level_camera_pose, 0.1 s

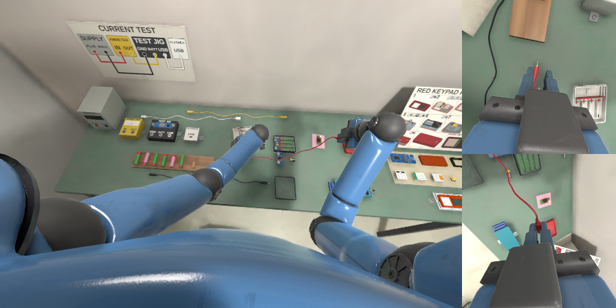R 411 607 392, 7 90 43, 13 -44 89, 11. L -1 823 437, -50 87 4, 8 0 100, 25. Base. Camera 872, 0 88 47, 100 0 0
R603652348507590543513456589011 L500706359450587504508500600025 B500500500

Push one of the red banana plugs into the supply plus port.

R603652348507590543513456589000 L500707359450587504508500600020
